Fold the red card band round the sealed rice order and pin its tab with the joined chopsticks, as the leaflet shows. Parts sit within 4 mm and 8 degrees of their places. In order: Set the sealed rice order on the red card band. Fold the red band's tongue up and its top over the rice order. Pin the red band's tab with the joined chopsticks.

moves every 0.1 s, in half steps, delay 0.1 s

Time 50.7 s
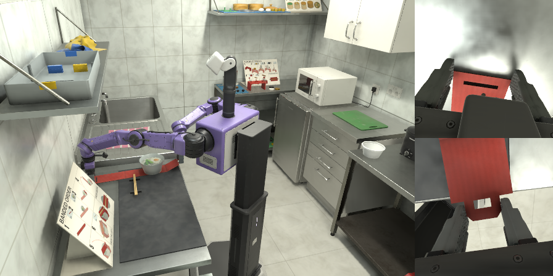C527 R457736642500600500468500595046e510669704 L338749601500600500468500595079e416670579

R426442474
R419454470
R425470473
R435482477
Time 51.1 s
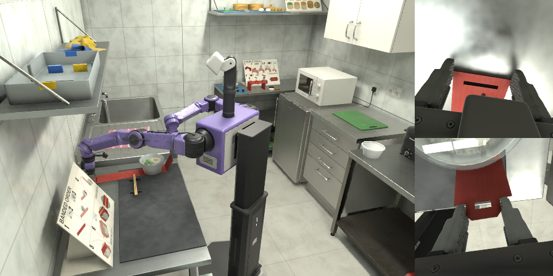C527 R446726638501600500468500595046e503664696 L338749601500600500468500595079e416670579

R455492484
R477496493499500501510
R491498498
R499498499
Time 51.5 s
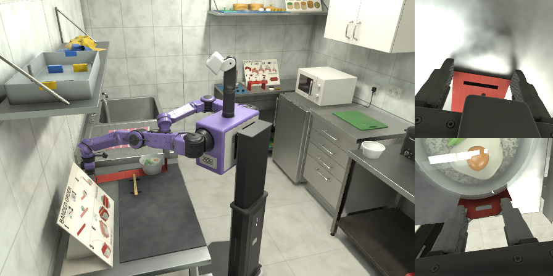C527 R439725635500600500468500595056e500664692 L338749601500600500468500595079e416670579

hold
R503500500
R516496501500506503500
R536490502499512507493
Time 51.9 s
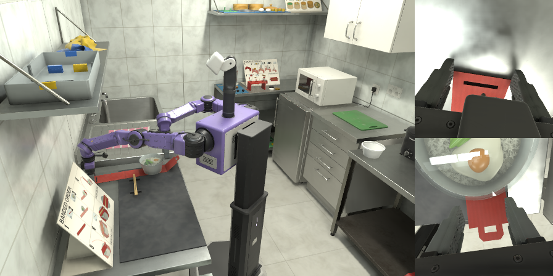C527 R439725635500600500468500595056e500664693 L338749601500600500468500595079e416670579

R568482502497522516500
R598480502494530524476 L500498500
R613496499494538537500 L501486501497500506500
R614518495493540547485 L501470501496500513500e512424535
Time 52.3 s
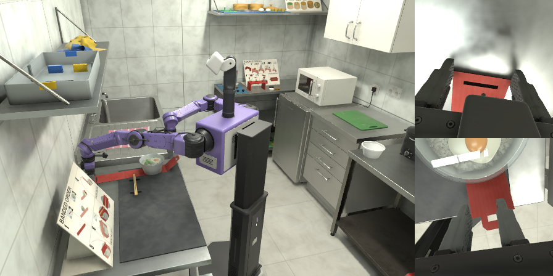C527 R447723635493600499477499597032e505664700 L338749601500600500468500595079e416670579

R596542492495538557500 L504444504491500525500
R576554490495534563483e550550537 L509424505486500536500
R548560492498530565500 L516406506483498546500
R525562493498528568506 L524396506482498551500
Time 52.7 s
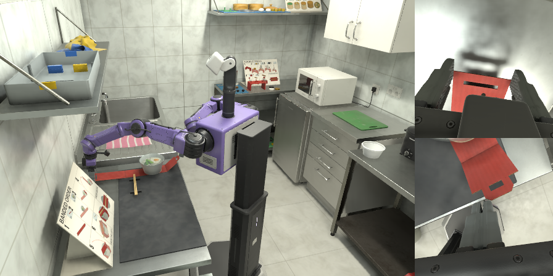C527 R463728635465593501498498600000e517670710 L338743602489599497468499595079e420655586

R503560497502526569500 L533392505480498552500
R486558501505524572500 L541392508481500548500
R468550506510522573495 L550392510484500539500
R449542508511520572500 L560392517489500528500e610424542
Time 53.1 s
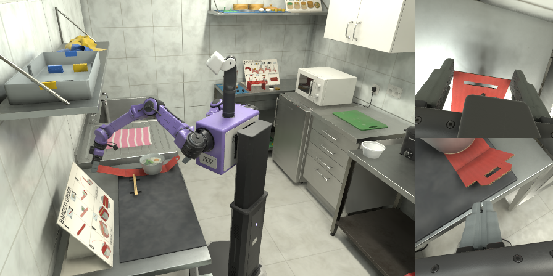C527 R464739634430571511516500599002e514678707 L343725603459590487468499595079e441632603

R428526505512518564500 L578390521493498510500e596412503
R412510499511514553500 L595388529500498497500e586398467
R405492490509510535500 L612392536503500484500e576392436
R410480484507506519500 L624398544507500477500e569396420
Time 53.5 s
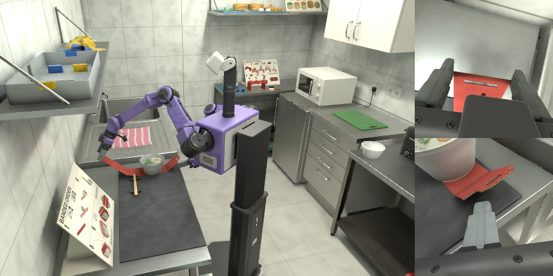C527 R454743635412543522525501597000e505682696 L355707607452586484467499595079e456617601

R427480483 L636410549509500475500e569412423
R448486486 L643424553510500474500e568426424
R468492493 L652442555510500474500e569440435
R484496497 L658460558508500473500e559450434
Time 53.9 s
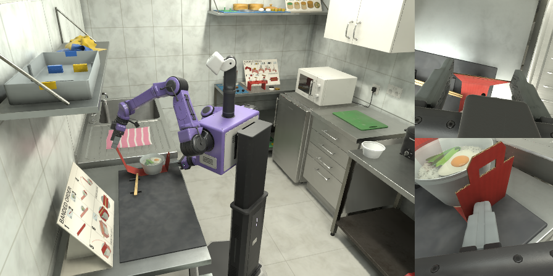C527 R443740632411537525527500596000e503682693 L374694613461591487467499595079e465606592

L660480558510500471500e548460438
L662500559510500471500e535470440
L660522558510500471500e526480456
L656544557510500471500e509486465
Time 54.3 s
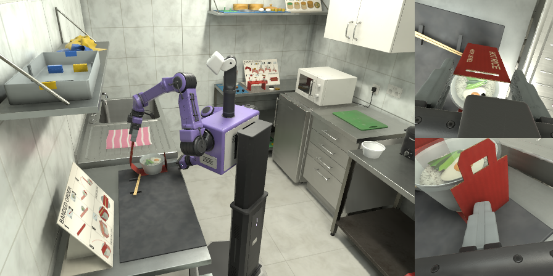C527 R441740632411537525527500596000e502682693 L399689621474596491467500594079e474599582

L649566553511502470500e489494477
L639586549511502470500e474500493
R499500499 L617596540510500471500e464510510
L594596533509500475500
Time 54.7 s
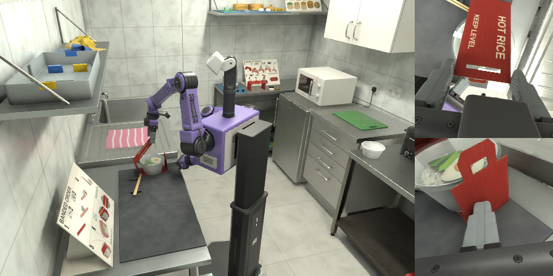C527 R441740632411537525527500596000e502682693 L425700630490599497468499595079e474598579

L567584525506500481500
L545566516
L526542510
R500500500
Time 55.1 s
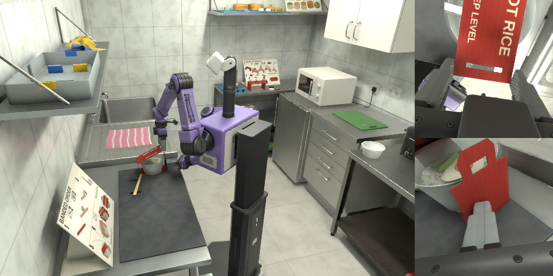C527 R441740632411537525527500596000e502682693 L435712634499600500468500595079e470600583

hold
L503502500
hold
hold
R501500501
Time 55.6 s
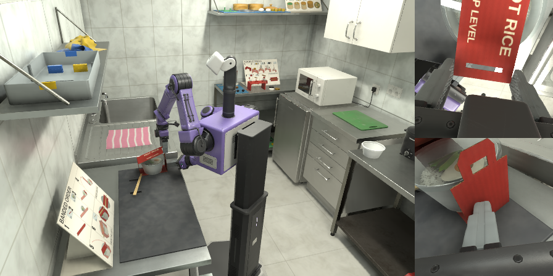C527 R441740632411537525527500596000e502682693 L436715635500600500468500595079e469601584

R503500503 L503502500
L509512502
L514524505
L517536505
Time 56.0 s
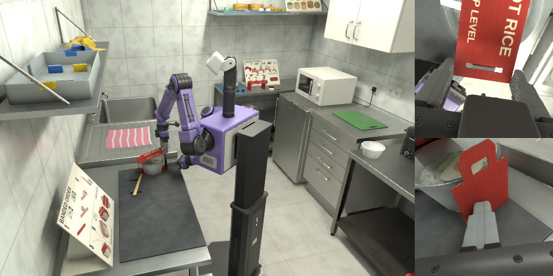C527 R441740632411537525527500596000e503682693 L437716635500600500468500595079e469601585

L517544505
L513548504
L509550502e477520525
L504546501e470520521
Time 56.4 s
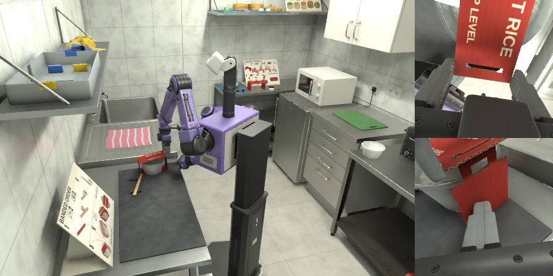C527 R442740632411537525527500596000e503682693 L440723636500600500468500595079e468604590

L503540500e470518516
L500526500e479512511
Le489506506
L500506500
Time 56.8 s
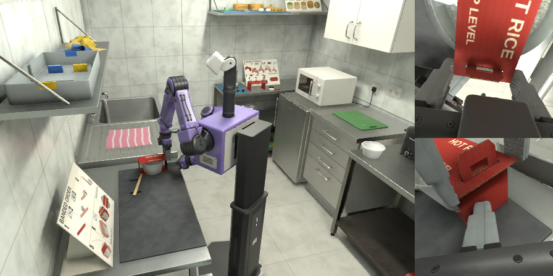C527 R441740632411537525527500596000e503682693 L440728636500600501467500595079e465606591

hold
hold
L500506500500500500514
R500500500
hold
